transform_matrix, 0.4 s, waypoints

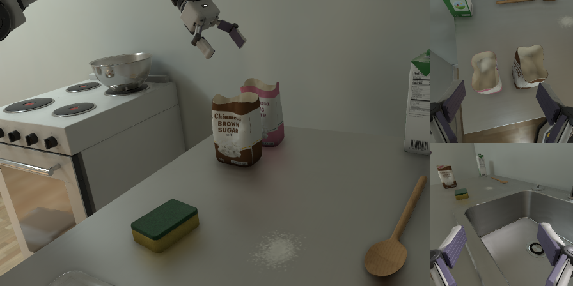R 614 -357 1008, 52 85 -7, 85 -53 -4, 96. L 575 503 1140, 67 -12 -73, -22 -97 -4, 96. Camera 1024 -261 1272, -52 77 -37, 85 52 -11
right matrix: 0.073 0.849 0.523 0.614 0.039 -0.526 0.849 -0.357 0.997 -0.041 -0.071 1.008; gripper: 0.096
left matrix: 0.707 -0.224 0.671 0.575 -0.192 -0.974 -0.123 0.503 0.680 -0.042 -0.732 1.140; gripper: 0.096

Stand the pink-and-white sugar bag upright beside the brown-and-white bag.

done
